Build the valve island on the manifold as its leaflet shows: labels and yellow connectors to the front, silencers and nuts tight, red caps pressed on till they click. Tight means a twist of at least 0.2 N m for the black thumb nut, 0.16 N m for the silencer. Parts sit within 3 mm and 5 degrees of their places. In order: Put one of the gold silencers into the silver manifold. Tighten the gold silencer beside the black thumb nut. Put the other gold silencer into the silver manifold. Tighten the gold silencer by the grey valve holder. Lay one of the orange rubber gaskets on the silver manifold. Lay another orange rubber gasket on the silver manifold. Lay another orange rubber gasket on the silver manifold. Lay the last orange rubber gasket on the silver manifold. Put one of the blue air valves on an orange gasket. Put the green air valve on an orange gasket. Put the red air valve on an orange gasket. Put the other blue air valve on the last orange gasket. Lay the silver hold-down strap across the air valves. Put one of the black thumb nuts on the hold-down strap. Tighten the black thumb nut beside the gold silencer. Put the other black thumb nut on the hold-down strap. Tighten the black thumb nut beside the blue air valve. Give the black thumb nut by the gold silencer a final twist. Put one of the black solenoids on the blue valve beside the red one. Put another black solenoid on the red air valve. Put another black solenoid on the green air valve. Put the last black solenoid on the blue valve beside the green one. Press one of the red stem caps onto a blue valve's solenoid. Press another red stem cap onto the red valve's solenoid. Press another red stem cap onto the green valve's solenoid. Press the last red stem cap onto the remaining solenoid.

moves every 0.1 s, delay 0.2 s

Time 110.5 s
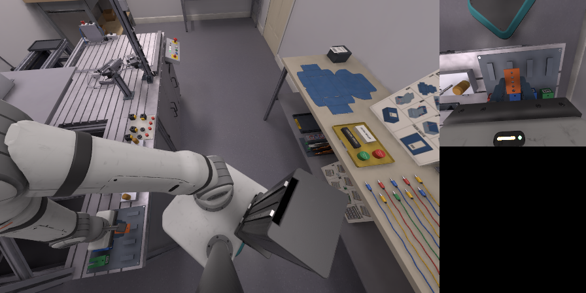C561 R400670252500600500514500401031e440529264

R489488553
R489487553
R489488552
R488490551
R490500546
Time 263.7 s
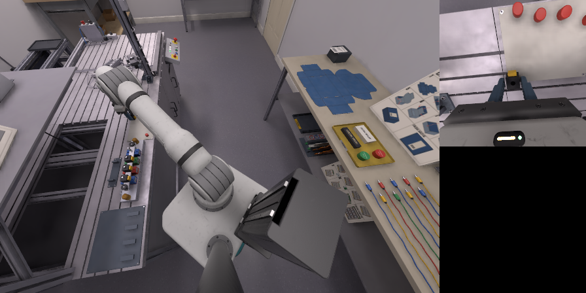C561 R361680404500600500513500401034e422580348

hold
hold
R501492498
R503483493
R508477479
R513475465
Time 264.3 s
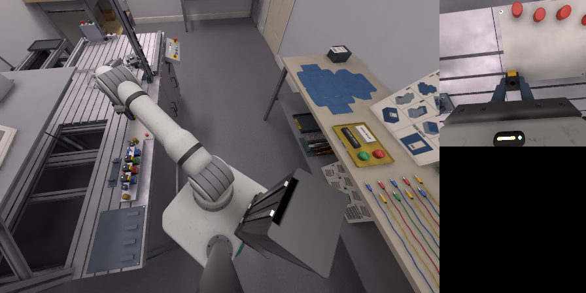C561 R362679404500600500513500401027e422579347

R516477456500499500500
R518479453
R518481453
R518481453
R518481452
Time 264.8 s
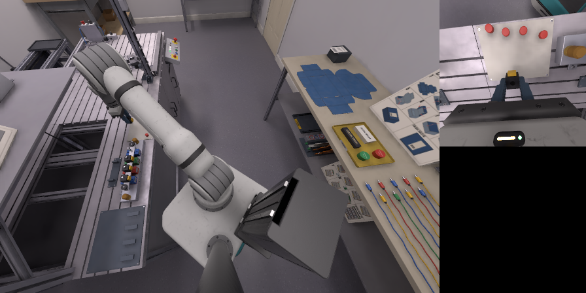C561 R367669388500600501513501401027e427557337

R518482452
R518482452
R517482452499499500500
R517482453
R517484455
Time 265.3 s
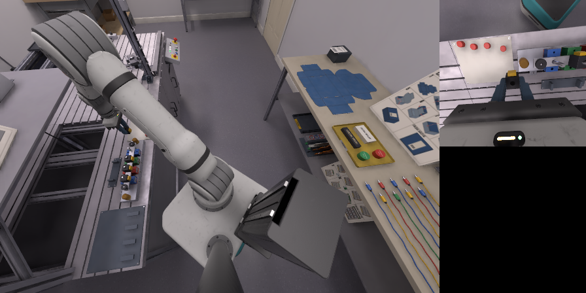C561 R377659361500600501513501401027e435539321

R514490462
R510497471
R506503483
R503506492
R501505497
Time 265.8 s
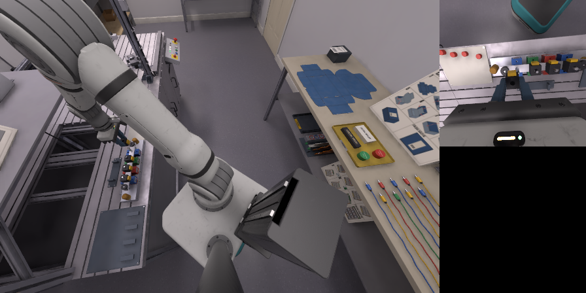C561 R385653340499600501514501401027e443528309

R500503499
hold
hold
R500500500
hold
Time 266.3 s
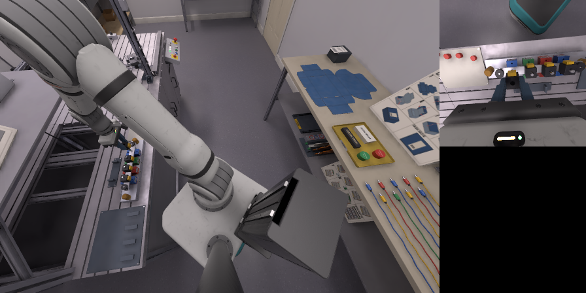C561 R386655337500600500514500401027e443529308

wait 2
R500502500
R500505500
R500507500
R500507500
R500510500
R500514500
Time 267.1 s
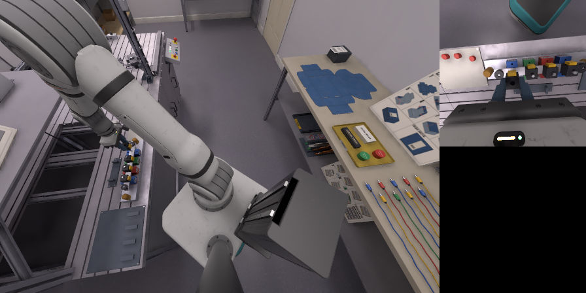C561 R386657337500600500514500401027e442530309

R500516500
R500515500
R501512500
R500508500
hold
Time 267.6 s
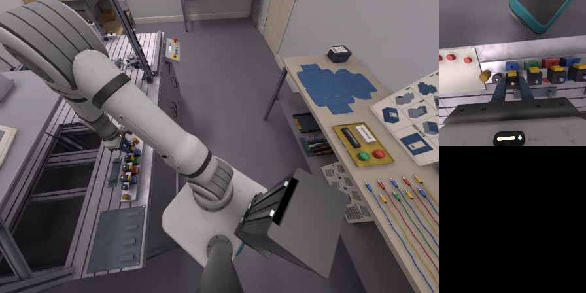C561 R385665337500600500514500401027e437533311

hold
R500501500500500500515
R500501500500500500508
hold
hold
hold
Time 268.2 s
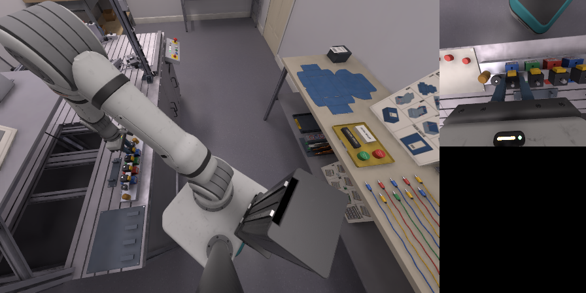C561 R385666337500600500514500401032e436534312

hold
R500491500
R501482501
R502477507
R503479515500500500490
R504491527
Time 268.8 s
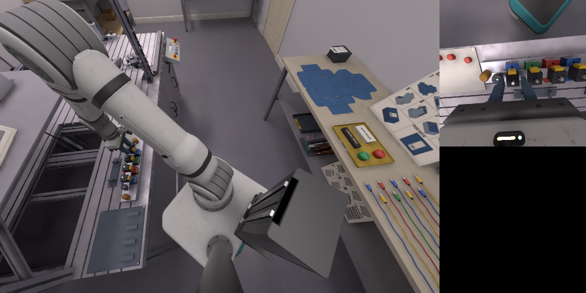C561 R386663337500600500514500401035e438532311

R506504537
R507516542
R507522544
R508526542
R508527539
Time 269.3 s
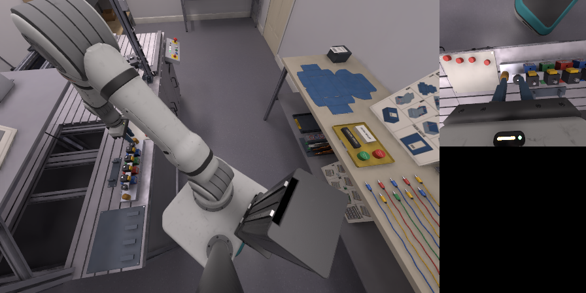C561 R388659350500600500514500401025e440533318

R506525530
R503520521
R502514511
R501509505
R500506501
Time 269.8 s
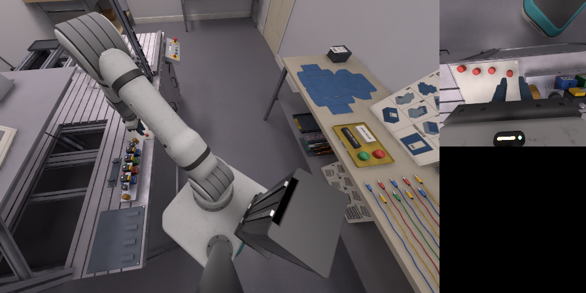C561 R391673370500600500514500401025e437544331

R500503500
hold
hold
R500500500
hold
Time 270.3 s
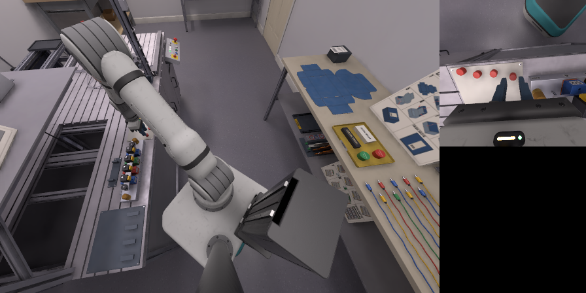C561 R392676371500600500514500401025e435546333

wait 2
R500507499
R500515499
R500516499
R500512500
R500507500
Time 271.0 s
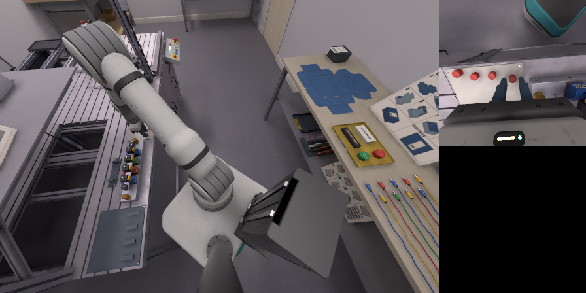C561 R392681371500600500514500401025e434548334

R500505500
hold
hold
R500499500500500500475
hold
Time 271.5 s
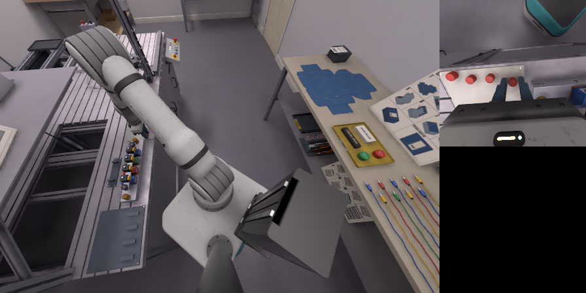C561 R391684371500600500514500401025e433550335

hold
hold
hold
hold
R501490499
R501479496
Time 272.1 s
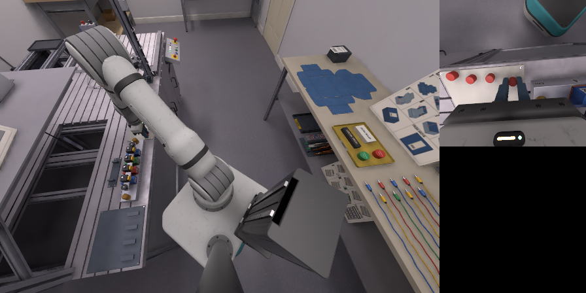C561 R391684371500600500514500401017e433550335

R500465488
R499457478
R499459466
R500466456
R500475449
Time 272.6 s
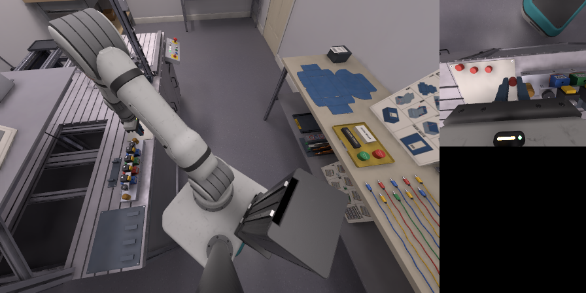C561 R391668365500600501514501401017e438541328

R499481446
R499485444
R499487444
R499489444
R499490443
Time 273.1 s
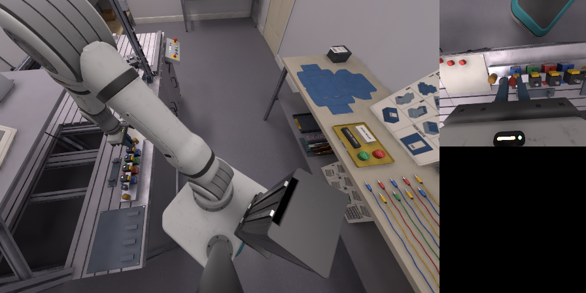C561 R391657340500600501514501401017e444529310

R499492443
R499495445
R499502453
R499508463
R500511478
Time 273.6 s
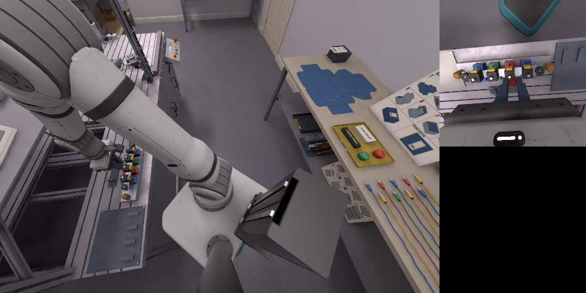C561 R390653308500600501514501401017e448523295

R500510490
R500508498
R500505500
R500502500
hold
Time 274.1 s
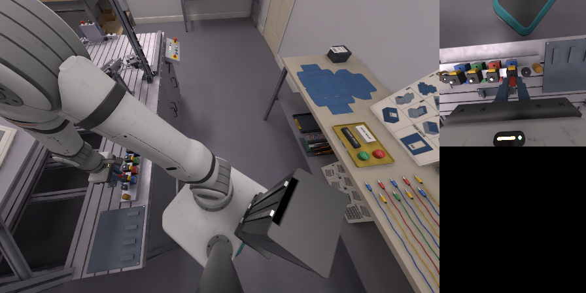C561 R390658300500600500514500401017e445524291

hold
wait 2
R500502501
R501504501
R501505501
R500505500
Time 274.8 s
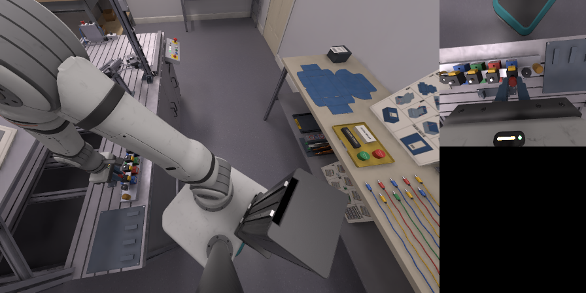C561 R390658300500600500514500401017e444525291

R500506500
R500507500
R500507500
R500505500
R500504500
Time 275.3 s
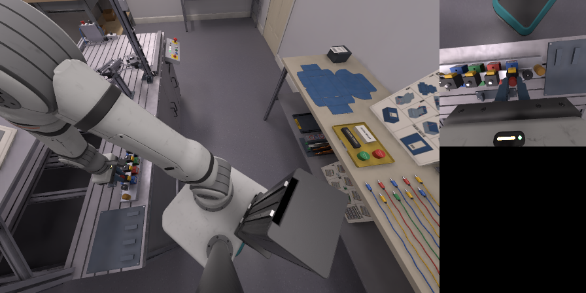C561 R390662300500600500514500401017e442526292

hold
hold
R500501500
R500499500
hold
R500498500
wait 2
R500500500
hold
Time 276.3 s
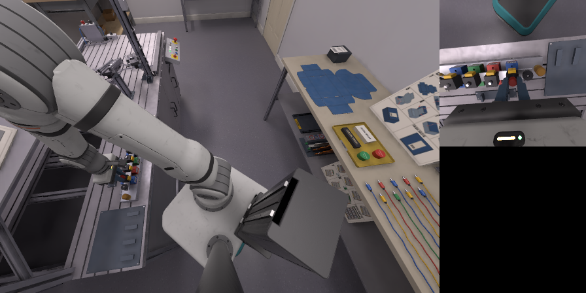C561 R390662300500600500514500401017e442526292

R500501500
R500501500500500500515
R500501500500500500508
hold
hold
R500500500
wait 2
R500491501
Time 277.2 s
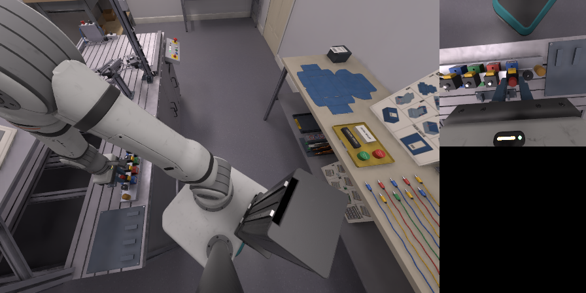C561 R390662300500600500514500401025e441526292

R500483504
R501481516
R501486531
R501493545
R501500553
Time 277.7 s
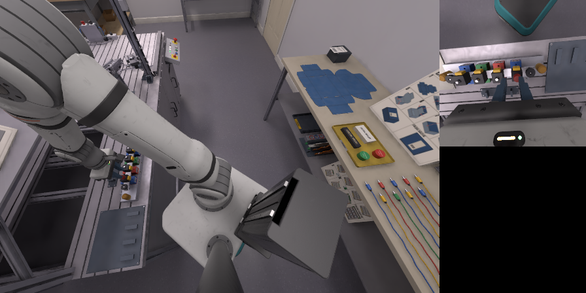C561 R390656305500600500514500401025e445524293

R502506556
R502508556
R502510556
R502510556
R501510556
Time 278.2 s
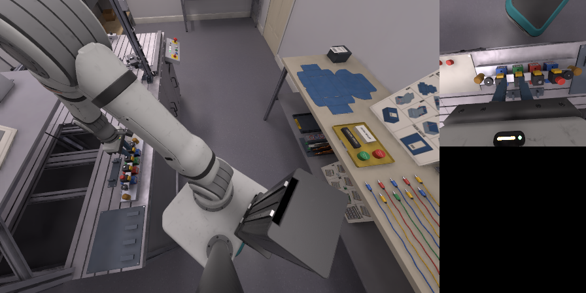C561 R391657333500600499514500401025e445527305

R502511556
R502512556
R502513555
R501515554
R501519551
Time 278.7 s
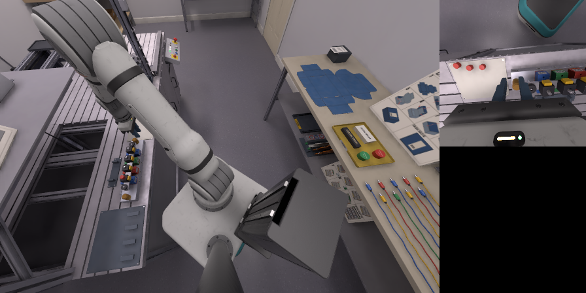C561 R392663362500600499514500401025e442535322

R501522540
R501523527
R500518513
R500513504
R500507500
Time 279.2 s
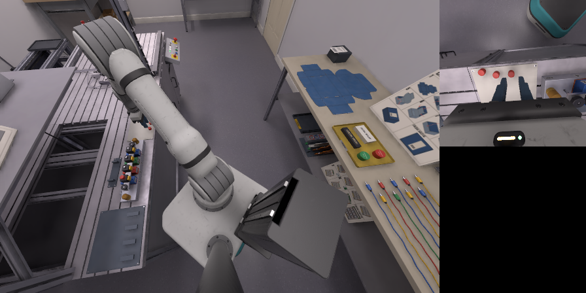C561 R393674383500600500514500401025e438547337

R500504500
hold
hold
hold
hold
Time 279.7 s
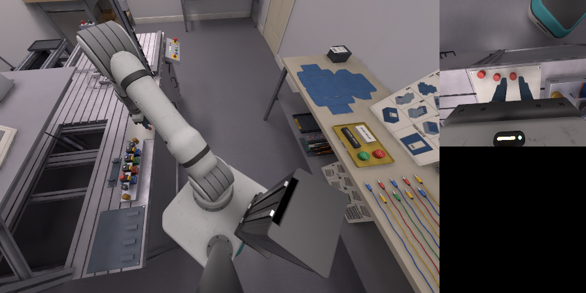C561 R393677384500600500514500401025e437549339

hold
R500508499
R501515499
R500516499
R500512500
R500508500
R500505500
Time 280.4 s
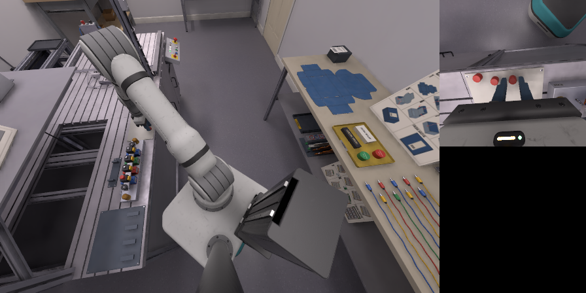C561 R393682383500600500514500401025e435552340

hold
hold
R501499500500500500475
hold
hold
hold
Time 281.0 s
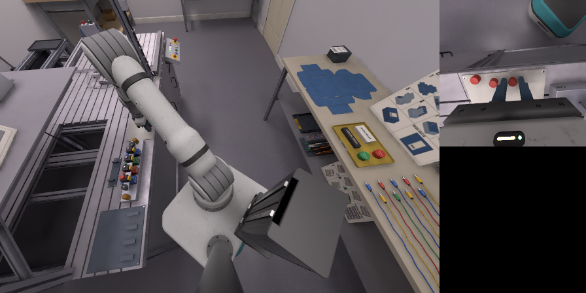C561 R393684383500600500514500401025e435554341

hold
hold
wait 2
R500491499
R499480495
R499470484
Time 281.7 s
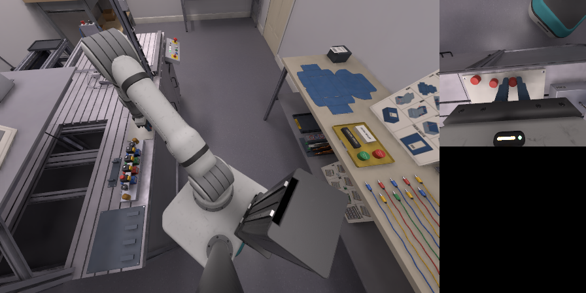C561 R393684383500600500514500401017e435553341

R499466472
R498467461
R498471454
R497477449
R497481447
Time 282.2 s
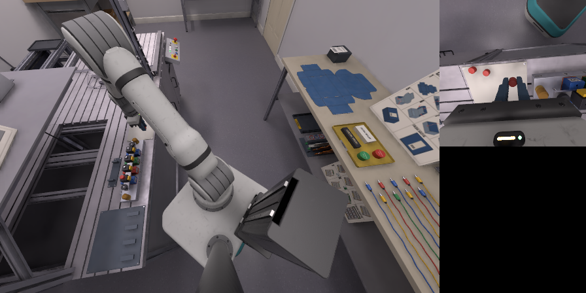C561 R392669373500600501514501401017e439542331

R497483447
R497483447
R497484446
R497485446
R497488446
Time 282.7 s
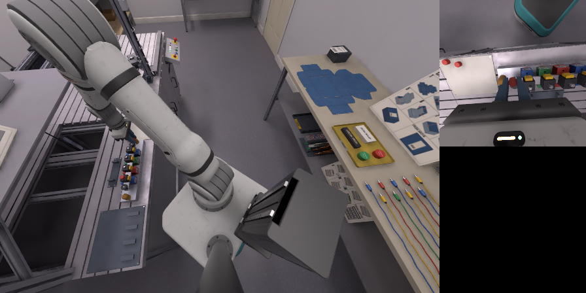C561 R391659345500600501514501401017e443530313

R497492447
R497499455
R498505466
R498508480
R499509491
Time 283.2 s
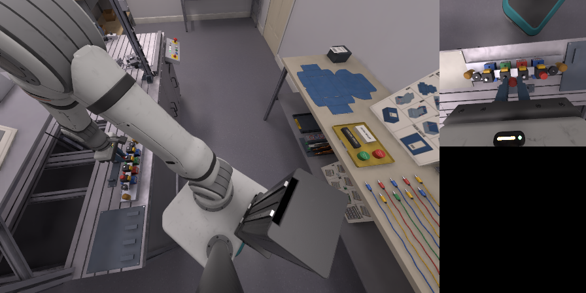C561 R389654320500600501514501401017e446524299

R500507498
R500504500
R500502500
hold
hold
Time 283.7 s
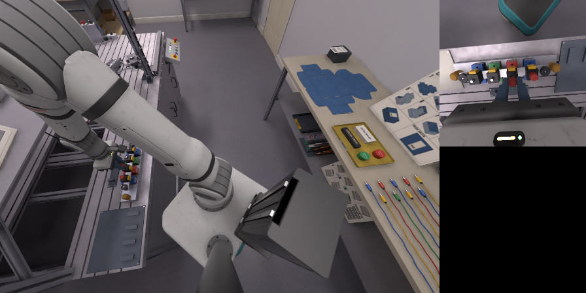C561 R389657312500600500514500401017e444526297

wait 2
R500501500
R501504500
R501505500
R500505501
R500506500
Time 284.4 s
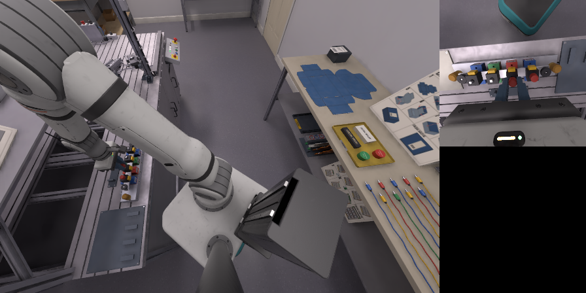C561 R389659312500600500514500401017e443526297

R500507500
R500507500
R500505500
R500503500
hold
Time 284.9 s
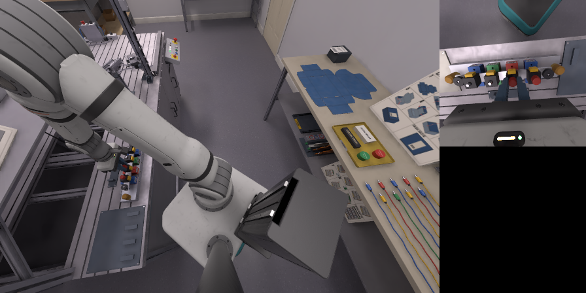C561 R389662313500600500514500401017e441528298

hold
R500500500
R500498500
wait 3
R500499500
R500500500
hold
R500501500500500500514
R500501500500500500508
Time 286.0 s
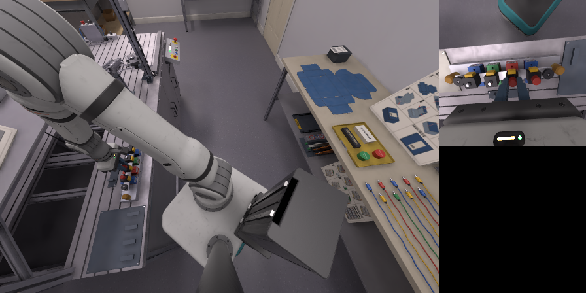C561 R389662313500600500514500401017e441528298

hold
hold
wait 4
R500490501
R500481503
R501479513
